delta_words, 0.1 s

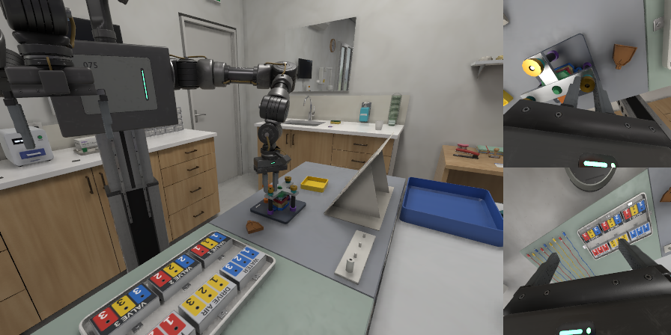R -343 78 423, 0 100 0, 80 0 60, 110. L 59 351 758, 0 100 1, -95 0 -31, 25. Camera 465, -1 33 94, 100 3 0

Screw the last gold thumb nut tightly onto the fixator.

R right 0 L near 1 cw 31 close 25
